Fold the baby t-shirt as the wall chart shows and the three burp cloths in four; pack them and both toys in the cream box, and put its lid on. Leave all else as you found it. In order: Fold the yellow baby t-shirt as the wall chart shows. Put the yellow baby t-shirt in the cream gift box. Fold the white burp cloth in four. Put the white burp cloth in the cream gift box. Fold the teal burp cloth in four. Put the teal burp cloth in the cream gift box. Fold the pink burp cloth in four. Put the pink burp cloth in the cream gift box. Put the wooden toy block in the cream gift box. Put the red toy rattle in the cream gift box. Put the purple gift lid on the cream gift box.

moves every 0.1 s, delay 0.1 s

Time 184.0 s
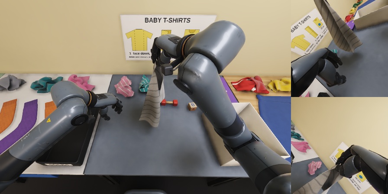C549 R509563345482590539462457582000t516544621i524557624m506557623r487553621e577602288 L462617329501600500433501426036t516480624i526428625m506427625r485427621e389600248 E500549

hold
hold
hold
hold
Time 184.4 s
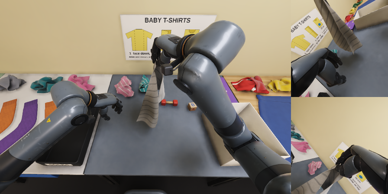C549 R509563345482590539462457582000t516544621i524557624m506557623r487553621e577602288 L462617329501600500433501426036t516480624i526428625m506427625r485427621e389600248 E500549

hold
hold
hold
hold
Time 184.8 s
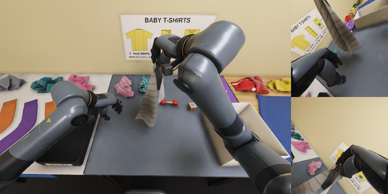C549 R509562345482590539462457582000t516544621i524557624m506557623r487553621e577602288 L462617329501600500433501426036t516480624i526428625m506427625r485427621e389600248 E500549

hold
hold
hold
hold
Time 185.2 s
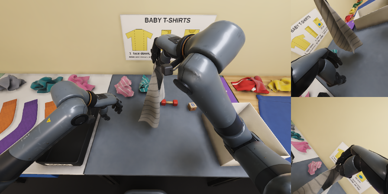C549 R509562345482590539462457582000t516544621i524557624m506557623r487553621e577602288 L462617329501600500433501426036t516480624i526428625m506427625r485427621e389600248 E500549

hold
hold
hold
hold
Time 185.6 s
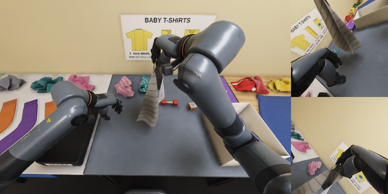C549 R509562345482590539462457582000t516544621i524557624m506557623r487553621e577602288 L462617329501600500433501426036t516480624i526428625m506427625r485427621e389600248 E500549

hold
hold
hold
hold
